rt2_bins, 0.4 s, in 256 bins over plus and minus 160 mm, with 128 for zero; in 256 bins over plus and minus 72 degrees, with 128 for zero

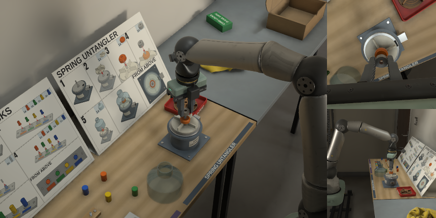R 514 -74 139, 0 0 -100, -41 -91 0, 23. Camera -45 836 1125, 42 -60 -68, -82 -58 0

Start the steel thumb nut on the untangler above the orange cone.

0 128 128 118 128 128 128 255
